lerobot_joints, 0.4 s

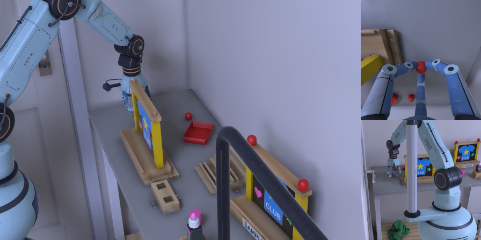R joints -28 32 98 -7 40 -26, 431 250 51, 0 1 -100, 51 86 1, 19, tips 0 -18 146, 16 9 146, -14 9 146. Torso joints 220. Base. Camera 58 -1476 1100, 25 81 -53, 95 -32 -5
{"j1.pos": -28.5, "j2.pos": 32.2, "j3.pos": 98.5, "j4.pos": -6.7, "j5.pos": 40.2, "j6.pos": -26.0, "grip.pos": 14, "thumb_x.pos": 0.0, "thumb_y.pos": -17.6, "thumb_z.pos": 146.0, "index_x.pos": 16.3, "index_y.pos": 9.5, "index_z.pos": 146.1, "middle_x.pos": -14.5, "middle_y.pos": 8.6, "middle_z.pos": 146.0, "t1.pos": 220.0, "forward.pos": 0.0, "left.pos": 0.0, "turn_left.pos": 0.0}

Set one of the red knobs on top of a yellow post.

{"j1.pos": -28.5, "j2.pos": 22.0, "j3.pos": 96.8, "j4.pos": -5.5, "j5.pos": 51.9, "j6.pos": -16.4, "grip.pos": 3, "thumb_x.pos": 0.0, "thumb_y.pos": -7.9, "thumb_z.pos": 141.6, "index_x.pos": 4.0, "index_y.pos": 2.1, "index_z.pos": 139.8, "middle_x.pos": -2.7, "middle_y.pos": 1.6, "middle_z.pos": 139.2, "t1.pos": 220.1, "forward.pos": 0.1, "left.pos": 0.0, "turn_left.pos": 0.0}
